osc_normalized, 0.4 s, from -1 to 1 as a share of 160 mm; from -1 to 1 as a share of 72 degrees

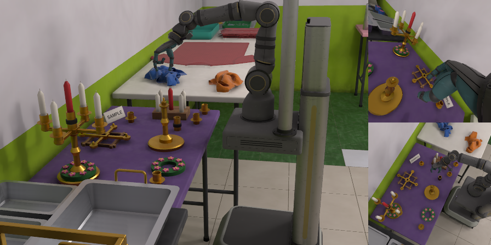R 425 116 1012, -4 23 -97, 90 42 6, 25, tips 12 13 104, 13 65 105, 5 37 63. Camera -139 1783 1460, 26 -89 -36, -96 -27 -4

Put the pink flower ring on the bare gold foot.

[-0.093, 0.587, -0.241, 0.068, -0.008, 0.124, 0.38, 0.000, 0.000, 0.000, 0.000, 0.000, 0.000, 0.000, 0.000, 0.000]
